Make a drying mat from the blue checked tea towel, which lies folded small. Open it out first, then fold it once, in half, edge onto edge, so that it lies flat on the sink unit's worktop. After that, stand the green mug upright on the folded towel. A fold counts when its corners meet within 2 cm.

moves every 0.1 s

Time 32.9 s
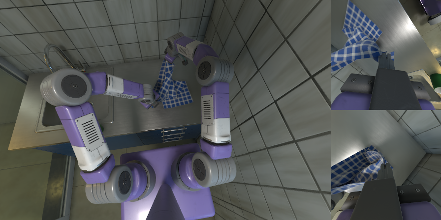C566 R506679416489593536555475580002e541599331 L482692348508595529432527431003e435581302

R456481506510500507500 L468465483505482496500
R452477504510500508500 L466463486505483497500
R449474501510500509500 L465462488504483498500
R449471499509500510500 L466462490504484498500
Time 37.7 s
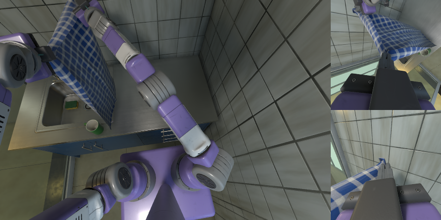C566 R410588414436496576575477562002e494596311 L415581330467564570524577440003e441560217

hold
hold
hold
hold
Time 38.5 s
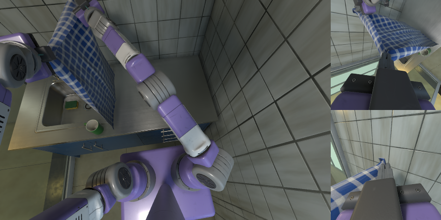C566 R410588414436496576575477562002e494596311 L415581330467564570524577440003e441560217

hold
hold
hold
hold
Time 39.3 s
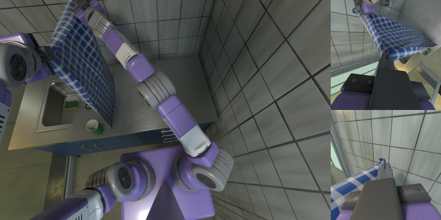C566 R410588414436496576575477562002e494596311 L415581330467564570524577440003e441560217

hold
hold
hold
hold
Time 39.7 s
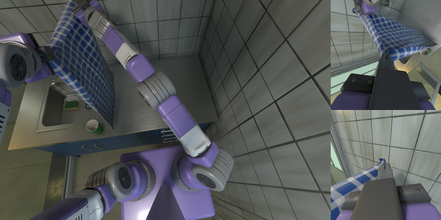C566 R410588414436496576575477562002e494596311 L415581330467564570524577440003e441560217

hold
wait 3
R507505502496501496500 L506506500500500499500
R513509503492502492500 L514511501501501497500
R520513503490502489500 L524515503501502495500
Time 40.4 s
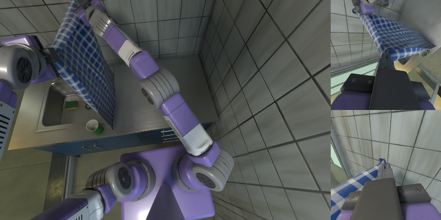C566 R413590415437504577574476562002e498594312 L418583331469564570525577441003e442560216

R525518504488502487500 L532519504501503493500e504500497
R530522505487503485500 L539524506501504491500e503500499
R533525506487503485500 L544527508501505489500e500499502
R535530506488503486500 L547530509500505489500
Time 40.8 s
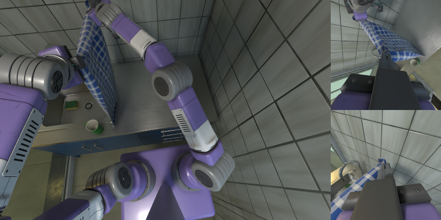C566 R423597417442527577572473564002e507591316 L431591333479566573530575441003e442560216

R537533506489503487500 L546533508499505489500
R539536507491503489500 L544537507498505490500
R539539507493503492500 L541540507498504491500
R538541507494503493500 L538542507497503492500
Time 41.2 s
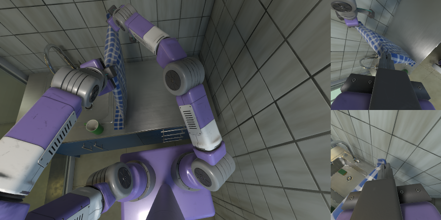C566 R442615420453550573570470565002e516588318 L453609337496569572538568437003e442558222

R538541507495503494500 L537543506497504492500
R538541507495503494500 L536543507497504492500
R537540506495503494500e518502507 L535542507497503493500
R532535505496502495500 L531537505497502494500
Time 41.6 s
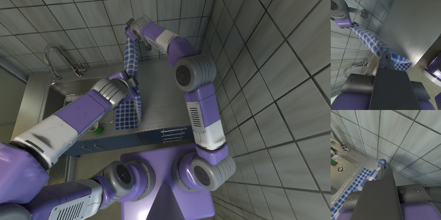C566 R456631423461558571570469564002e523587321 L467626340507572569541561433003e441556235

R527530505497502496500 L527532504497502494500e479503540
R524527504497502496500 L524529503497503494500e459512550
R527532504496502495500 L526532505498503493500e451523565
R533537506495502495500 L532537508498502493500
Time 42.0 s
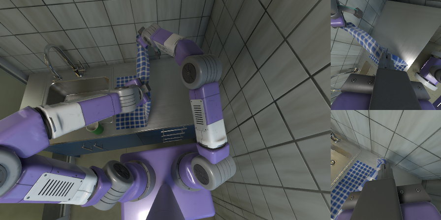C565 R471646425468565569569467564002e528589324 L481642342517574565544553428003e426561258

R538541507495503495500 L537541508497503493500
R539541507495503495500 L539542507497503492500
R538540506495503494500 L538543506497503492500
R537540505496502494500 L536543505497503492500
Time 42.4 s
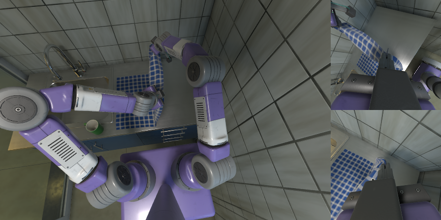C566 R485662428475572565570467564002e533595328 L495658344527574561546546424003e419579290

R538540506496502494500 L535543506497503492500
R539541506495503494500 L536542507497503492500
R539541506495503494500 L537542506497503493500
R538540506496503495500 L536542505497503493500
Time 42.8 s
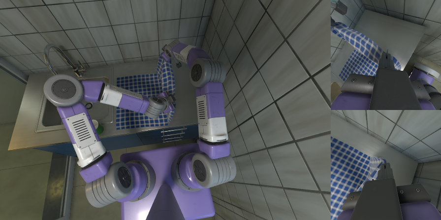C566 R504683431485579560569465564002e538604333 L514680347539573556547536420003e425601311

R537539505496503495500 L536542504497503494500
R536538503496503496500 L537541504498502496500
R535537502497503497500 L538540503499501497500
R535535501498503497500 L539539501
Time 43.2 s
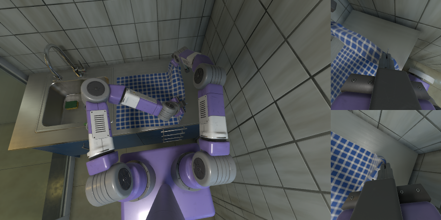C566 R520700432492583556569464563002e543615336 L531698349546572552547530417003e437622322

R534534500498503498500 L539538501
R533535500497503498500 L539538501
R533535500497503498500 L539538501
R533534500498504498500 L538538501
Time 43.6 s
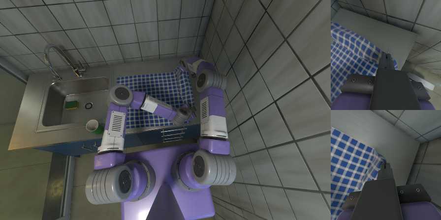C566 R535715432498585552571465561002e548627338 L548715349546572552547530417003e455639325

R531532501501503498500 L536536503
R529530504505503498500 L534533505
R525525509512502498500 L528528509
R521521511516501497500 L520523512
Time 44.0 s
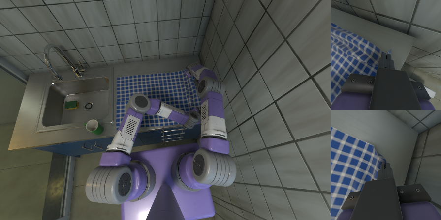C566 R548729434502581559572458555002e551639338 L563730351546572552547530417003e471652323

R516517511517501497500 L515518513e523503494
R514513511517501497500 L513515513e525498494
R513509511516501498500 L513512512e523498493
R510505510514500498500 L511511509e519501493
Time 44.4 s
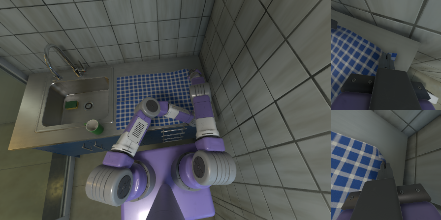C566 R554735438505566575571445544002e540649337 L569737355546572552547530417003e482653319

R506504507509500498500 L507507506
R503502503504500499500
hold
L500500500
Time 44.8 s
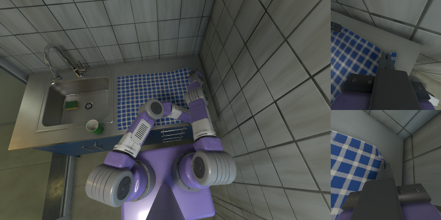C566 R557736441506557582570439537002e538656336 L572740357546572552547530417003e485654318

R500500500
hold
hold
hold
R501497496496499499500 L500499500500500500537
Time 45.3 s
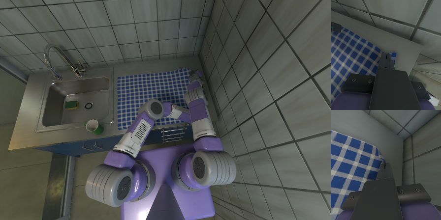C566 R557736440506558581570440538002e538656336 L572740357546572552547530417003e485654318

R501493493491497498500 L500497500
R499490491488496497500 L500497500
R499491489487496497500 L500497500
R499490490487495498500 L500497500
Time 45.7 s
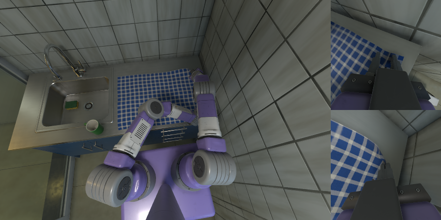C566 R556733436505571570565445552002e545643338 L572738357546572552547530417039e485653319

R500487491488495497500e544481497 L500497500
R501484491487494497500e533486496 L500497500
R499486488485494497500e524491495 L499487501
R498487486484493497500e514495498 L498474501
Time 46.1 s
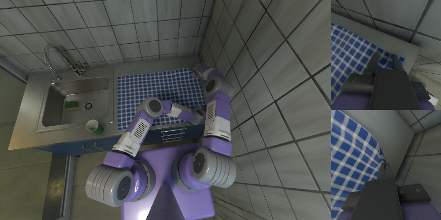C566 R556726432504584554558454568002e559637337 L572734357546572552547530417040e484650320

R498491484484492497500e509497497 L485473496497497500500
R498494482485491497500 L468477493495493500500
R497503478485489497500 L454488489493491499500
R495505478486488497500 L448493489493490499500
